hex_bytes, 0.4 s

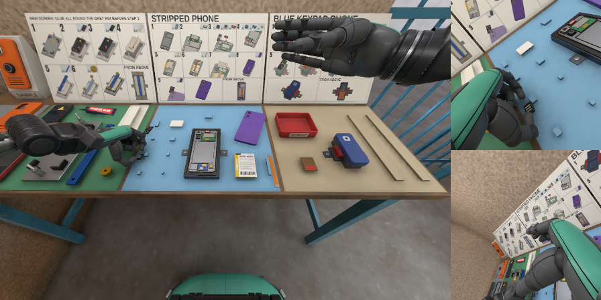R 99 82 299, -100 1 0, 1 10 100, 96, tips 15 -12 123, 21 106 124, 4 106 125, -13 107 122, -28 104 102. L -255 388 304, 22 98 -1, -24 5 -97, 13, tips 18 -27 106, 17 -67 108, 6 -43 74, -10 -40 66, -21 -39 60. Base. Head 0 38. Camera 1219, 0 77 64, 100 0 0

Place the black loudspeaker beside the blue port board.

8008008008008008000008008008008008008008008008008008008008008008007FB7FE847800800800DD4800800800800800800800800800800800800800800800800800800800800
